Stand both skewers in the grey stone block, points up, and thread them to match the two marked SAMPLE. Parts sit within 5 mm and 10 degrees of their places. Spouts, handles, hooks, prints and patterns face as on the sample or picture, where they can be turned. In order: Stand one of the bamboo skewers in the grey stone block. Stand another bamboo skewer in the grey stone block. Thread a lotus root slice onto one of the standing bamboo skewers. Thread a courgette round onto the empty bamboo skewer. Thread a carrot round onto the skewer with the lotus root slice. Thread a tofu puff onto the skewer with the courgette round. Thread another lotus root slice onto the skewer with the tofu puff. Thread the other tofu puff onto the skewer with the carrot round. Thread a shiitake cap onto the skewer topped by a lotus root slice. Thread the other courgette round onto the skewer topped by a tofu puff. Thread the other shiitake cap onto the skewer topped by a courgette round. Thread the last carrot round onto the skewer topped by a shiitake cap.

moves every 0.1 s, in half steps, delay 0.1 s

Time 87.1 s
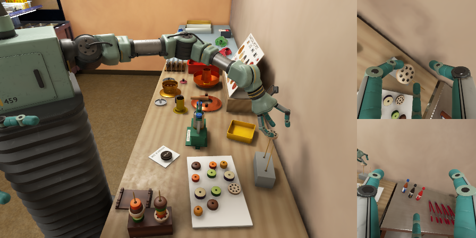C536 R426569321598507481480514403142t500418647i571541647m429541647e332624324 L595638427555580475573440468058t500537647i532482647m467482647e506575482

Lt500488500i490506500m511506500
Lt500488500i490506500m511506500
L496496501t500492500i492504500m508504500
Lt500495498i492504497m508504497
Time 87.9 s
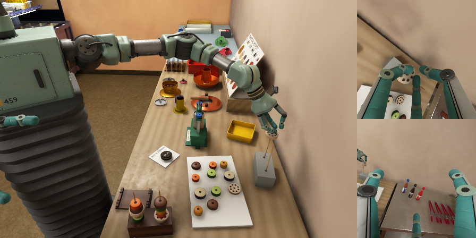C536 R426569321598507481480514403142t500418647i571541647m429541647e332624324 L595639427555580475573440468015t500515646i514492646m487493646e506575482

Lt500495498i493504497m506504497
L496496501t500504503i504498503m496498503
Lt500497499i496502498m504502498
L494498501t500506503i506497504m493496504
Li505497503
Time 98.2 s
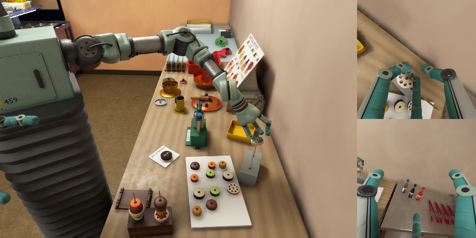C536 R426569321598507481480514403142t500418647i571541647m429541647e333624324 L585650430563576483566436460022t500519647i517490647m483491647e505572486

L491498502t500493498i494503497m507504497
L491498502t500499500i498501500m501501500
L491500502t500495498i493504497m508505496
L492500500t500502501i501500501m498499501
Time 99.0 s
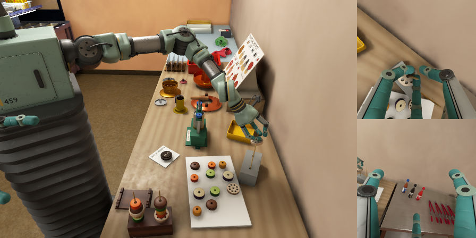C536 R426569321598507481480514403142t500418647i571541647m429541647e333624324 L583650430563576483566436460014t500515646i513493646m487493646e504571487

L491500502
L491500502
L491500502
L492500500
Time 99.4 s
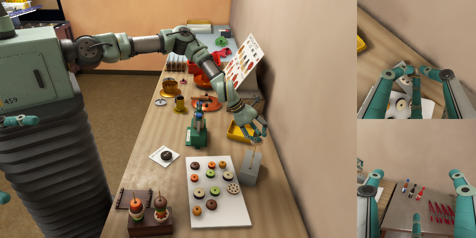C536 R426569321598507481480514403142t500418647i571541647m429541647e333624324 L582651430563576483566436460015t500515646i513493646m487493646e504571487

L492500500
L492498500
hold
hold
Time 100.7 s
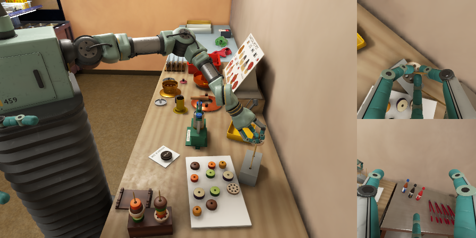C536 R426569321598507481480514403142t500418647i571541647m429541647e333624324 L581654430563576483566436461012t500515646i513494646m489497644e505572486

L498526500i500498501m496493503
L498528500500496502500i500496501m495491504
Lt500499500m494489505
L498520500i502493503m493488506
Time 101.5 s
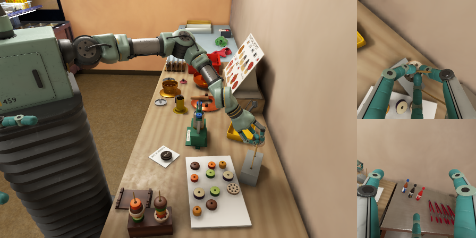C536 R426569320598507481480514403142t500418647i571541647m429541647e333624324 L581656430564575484567436462010t500516647i512497645m491497643e505575485

Lt500496498i499495501m496494503
L500518500t500491496i492501497m505501498
Lt500485493i483507491m514507492
L502514500t500481490i479509487m519509488
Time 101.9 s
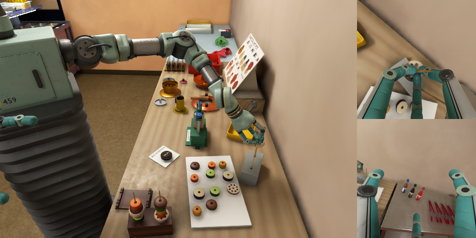C536 R426569320598507481480514403142t500418647i571541647m429541647e333624324 L581657430563576484567436462004t500513645i510498643m494498642e505575485

L500510500i481507489m515507490
L500512500i481506489m511506492
L498516500t500485492i482504490m509505494
L498520500t500486492i483503491m508504495
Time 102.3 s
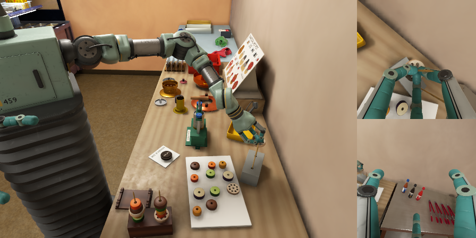C536 R426569321598507481480514403142t500418647i571541647m429541647e333624324 L582657430563576484567436462000t500511645i509500643m499500640e505575484

L498526500i484503492m507504496
L498530500t500487493i484502493m506503496
L498536500500500502500i484500494m505503497
L496540499i485501494m506503496
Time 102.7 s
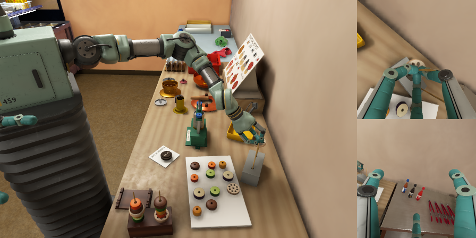C536 R425569320598507481480514403142t500418647i571541647m429541647e333624324 L582658430564575484566435462000t500512645i510502642m500501640e505576484

L496544501m506502496
L496546501i484500494
L498548502t500484492i483500493m507502495
Lt500483491i481499492m508502495
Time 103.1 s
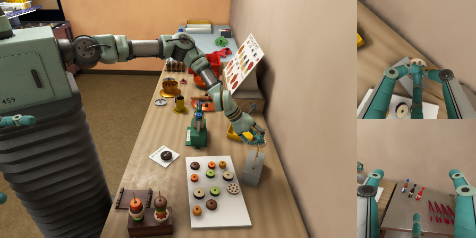C536 R425569320598507481480514403142t500418647i571541647m429541647e333624324 L582659430565574484565434462003t500514646i511506641m500502639e505577484

Lt500485492i483497494m505501497
Lt500489495i488493498m500498501
Lt500490496i490493499
hold
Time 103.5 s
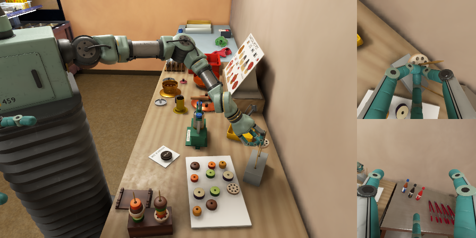C536 R425569320598507481480514403142t500418647i571541647m429541647e333624324 L582661430565574484565434462002t500513645i509507641m500501638e505578483

Lt500489495i489494498
Lt500487494i488495497m503500500
Li487495496m504501499
Lt500487494
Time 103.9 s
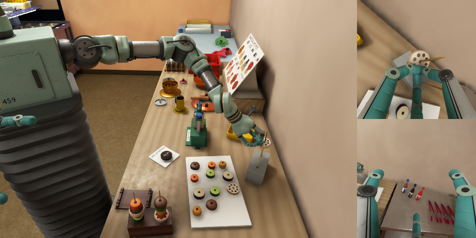C536 R425569320598507481480514403142t500418647i571541647m429541647e333624324 L582661430565574484565435462001t500513646i509507641m499500640e505579483

Lt500486493i487497495m506504496
Lt500500501i506493505m490495506
Li505494505
Li504494504
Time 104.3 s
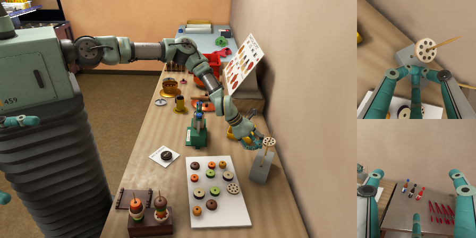C536 R427569320598507481480514403142t500418647i571541647m429541647e333624324 L582666430563576484567436462002t500511646i510502644m496496643e506580482

Li500493502
hold
hold
hold
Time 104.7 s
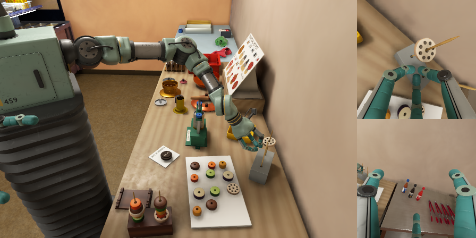C536 R426569321598507481480514403142t500418647i571541647m429541647e332624324 L582665430563576484567436462009t500512646i511494647m489494646e506580483

hold
L498496502t500502500i501499500m499499500
L498492502t500510500i509495500m491495500
L496488501t500518500i516491500m484491500
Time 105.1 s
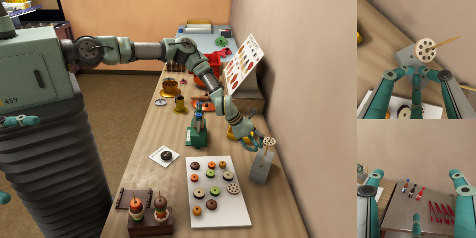C536 R427569321598507481480514403142t500418647i571541647m429541647e333624324 L582665430563576484567436462011t500513646i511493647m489493647e506580482

L494488501t500525500i522488500m478487500
L492486500t500523500i521488500m479488500
L492486500
L491484502500502498500
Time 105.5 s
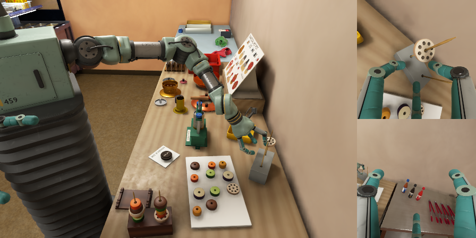C536 R426569321598507481480514403142t500418647i571541647m429541647e332624324 L581664430563576484567436462062t500540647i533481647m467481647e505579483

L493482503
L495480503
L499480504
L503478507
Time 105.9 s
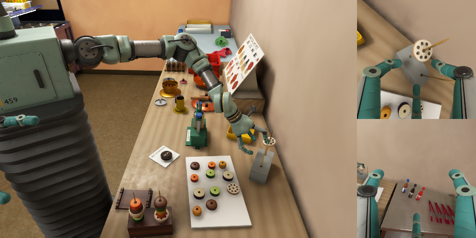C536 R426569321598507481480514403142t500418647i571541647m429541647e333624324 L581661430564576484566436461072t500544647i538478647m462478647e505577484

L505478507
L509476508498500500500
L511476506
L515478507
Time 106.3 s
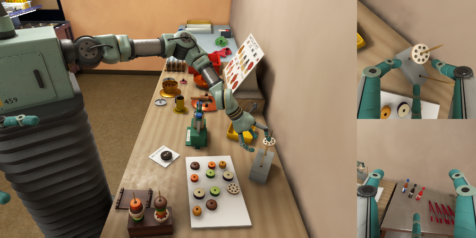C536 R426569321598507481480514403142t500418647i571541647m429541647e333624324 L582659431564575484566436461072t500544647i538478647m462478647e505575485

L515480507
L517482507
L519484506
L522486504
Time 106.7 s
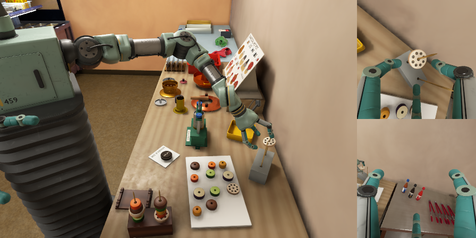C536 R426569321598507481480514403142t500418647i571541647m429541647e333624324 L585656432564575483566436462072t500544647i538478647m462478647e505575485

L522490502
L524494501
L525498499500502498500
L525502497
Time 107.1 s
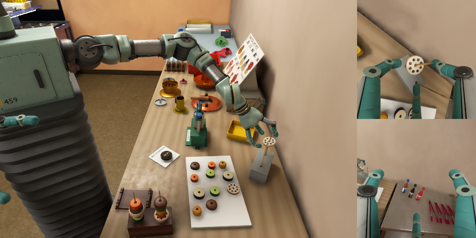C536 R426569321598507481480514403142t500418647i571541647m429541647e333624324 L589655432564575483566436462072t500544647i538478647m462478647e505576484

L523502496
L521504496
L519504496
L517504495
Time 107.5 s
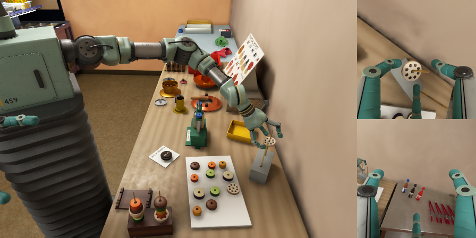C536 R426569321598507481480514403142t500418647i571541647m429541647e333624324 L594656431564575483565435461072t500544647i538478647m462478647e506579481

L513504494
L509502496
hold
hold
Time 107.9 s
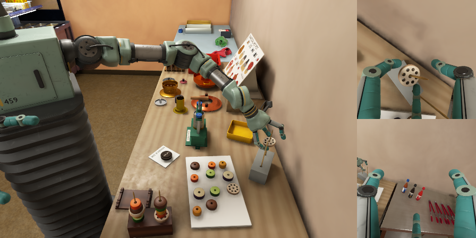C536 R426569321598507481480514403142t500418647i571541647m429541647e332624324 L596657430564575483565435461072t500544647i538478647m462478647e507582479

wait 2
Lt500492500i493504500m507504500
L498494502t500488500i489506500m510506500
Lt500488500m510506500
Lt500488500i489506500m510506500
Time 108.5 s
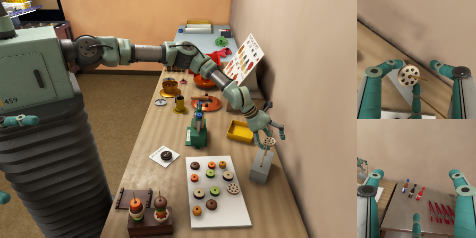C536 R426569321598507481480514403142t500418647i571541647m429541647e332624324 L597657430564575483565435461061t500538647i534481647m467481647e507583478

Lt500488500i500499500m500499500
Lt500499499i496502498m504501498
Lt500496497i487506495m513506495
Lt500491494i478512491m522512491
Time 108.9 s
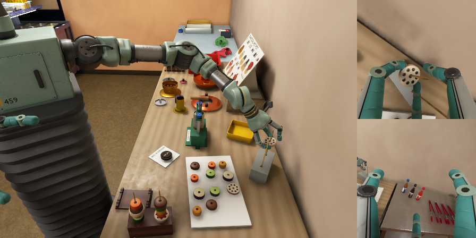C536 R426569321598507481480514403142t500418647i571541647m429541647e332624324 L597657430564575483565435461048t500525647i531483647m469483647e507583478

Lt500484493i473514488m527514488
Lt500488495
Lt500495498
hold
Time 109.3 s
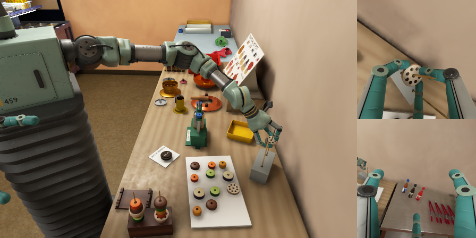C536 R426569321598507481480514403142t500418647i571541647m429541647e332624324 L597657430564575483565435461031t500513640i527493645m472492644e507583478

Lm523504491
Lm523504491
hold
hold
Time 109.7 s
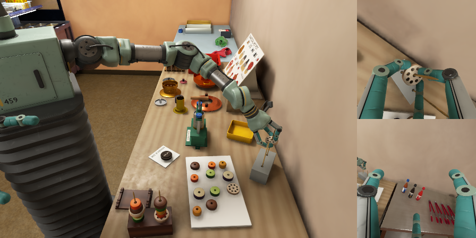C536 R426569321598507481480514403142t500418647i571541647m429541647e332624324 L597657430564575483565435461028t500512639i526494644m474494644e507583478

hold
hold
hold
hold
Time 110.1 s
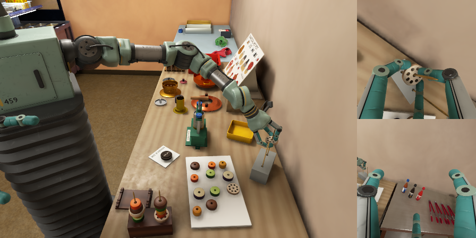C536 R426569321598507481480514403142t500418647i571541647m429541647e332624324 L597657430564575483565435461028t500512639i526494644m474494644e507583478

hold
hold
hold
hold
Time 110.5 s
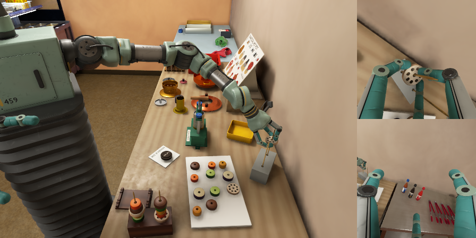C536 R426569321598507481480514403142t500418647i571541647m429541647e332624324 L597657430564575483565435461028t500512639i526494644m474494644e507583478

hold
hold
hold
hold
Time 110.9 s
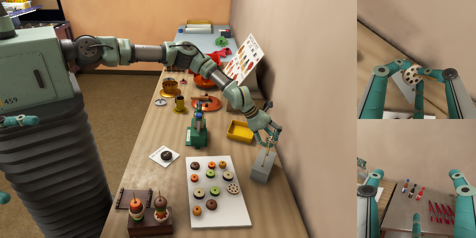C536 R426569321598507481480514403142t500418647i571541647m429541647e332624324 L597657430564575483565435461028t500512639i526494644m474494644e507583478

hold
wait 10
Li477504490
hold
hold
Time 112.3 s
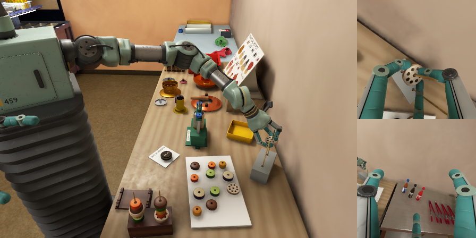C536 R426569321598507481480514403142t500418647i571541647m429541647e332624324 L597657430564575483565435461028t500512639i526494644m474494644e507583478

hold
hold
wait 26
L496500501
L494504501500500502500
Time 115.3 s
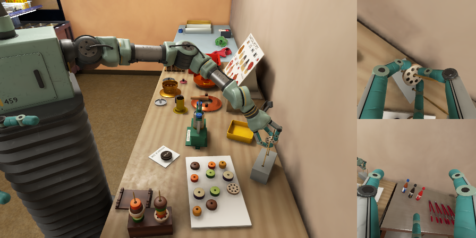C536 R426569321598507481480514403142t500418647i571541647m429541647e332624324 L597657430564575483565435461028t500512639i526494644m474494644e507583478

L494508501501500504500
L494510501503498507500
L494510501
L494510501503498505500
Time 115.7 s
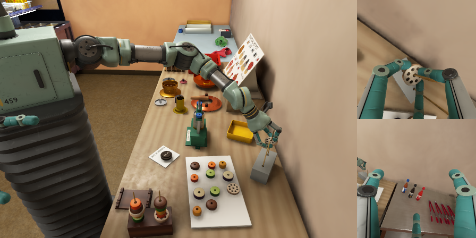C536 R426569321598507481480514403142t500418647i571541647m429541647e332624324 L597658431563576483567437461028t500512639i526494644m474494644e507584478

L494510501503500505500
L494510501503500507500
L494512501
L494514501503500507500
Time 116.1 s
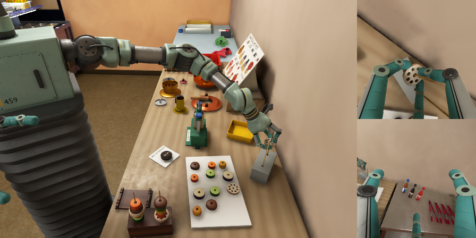C536 R426569321598507481480514403142t500418647i571541647m429541647e332624324 L596660431561578485568439460028t500513639i526495644m474495644e507585476

L494516501
L494516501503500505500i477502491
L494518501503500505500
L494520501t500498499i477500492m521500493
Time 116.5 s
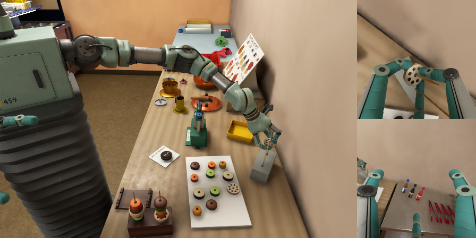C536 R426569320598507481480514403142t500418647i571541647m429541647e333624324 L596661431559579486570441460028t500514640i526497643m475496643e507586475

L494518499501498504500t500497499
hold
hold
hold
